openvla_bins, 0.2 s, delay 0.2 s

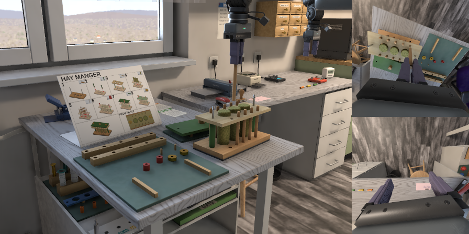R 739 -351 1801, 0 95 30, -70 22 -68, 94. L 205 -193 1118, 0 95 30, -68 22 -70, 11. Base. Camera 1253, 0 -95 -30

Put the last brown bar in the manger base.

128 128 128 128 128 128 255 127 138 131 128 128 128 0 128 128 128
